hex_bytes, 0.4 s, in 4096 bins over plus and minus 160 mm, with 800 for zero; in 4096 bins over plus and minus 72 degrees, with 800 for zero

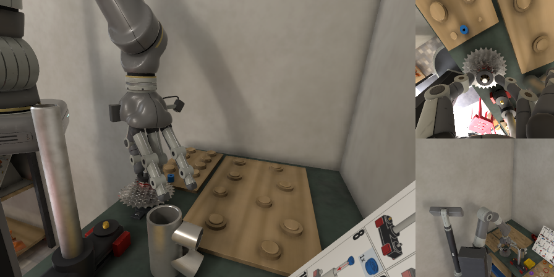R -129 227 449, 0 100 -1, 66 0 -75, 44, tips 0 -35 176, 30 124 157, 0 33 178, -30 125 157. Camera 320, 1 31 95, 100 -4 0

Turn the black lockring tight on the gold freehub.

8027FB8027F98042FFB55800800800800800800800800800800800800
